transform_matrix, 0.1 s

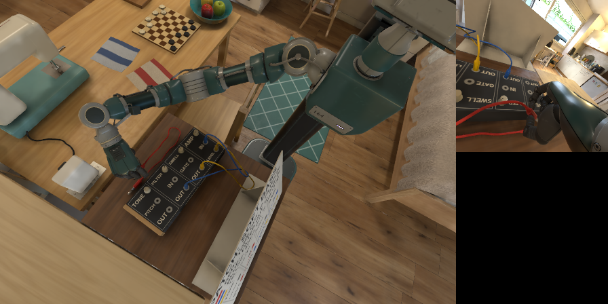R 552 -393 87, -1 28 -96, 45 86 24, 6, tips 16 27 106, 22 50 107, 7 45 63, -10 43 56, -22 41 51. Base. Camera 616 -125 796, -38 -10 -92, -55 83 13
matrix: -0.891 0.454 -0.012 0.552 0.433 0.858 0.277 -0.393 0.135 0.242 -0.961 0.087; gripper: 0.006; thumb: 0.016 0.027 0.106; index: 0.022 0.050 0.107; middle: 0.007 0.045 0.063; ring: -0.010 0.043 0.056; little: -0.022 0.041 0.051
base: 0.000 0.000 0.000

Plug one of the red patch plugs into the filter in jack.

matrix: -0.831 0.544 -0.118 0.545 0.477 0.805 0.352 -0.378 0.287 0.236 -0.928 0.093; gripper: 0.000; thumb: 0.017 0.029 0.105; index: 0.021 0.044 0.103; middle: 0.007 0.044 0.063; little: -0.021 0.041 0.052
